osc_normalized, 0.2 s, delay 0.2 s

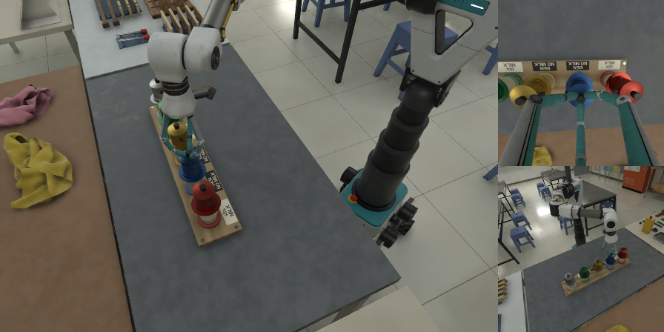R 691 -350 178, 7 5 -100, 81 59 9, 12, tips 0 -13 199, 11 6 199, -10 5 199. Base. Camera 998 184 860, -44 -44 -78, -69 73 -2

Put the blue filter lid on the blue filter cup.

[0.007, 0.008, -0.005, -0.015, 0.029, 0.000, 1.00, 0.000, 0.000, 0.000, 0.000, 0.000, 0.000, 0.000, 0.000, 0.000, 0.000, 0.000, 0.000]
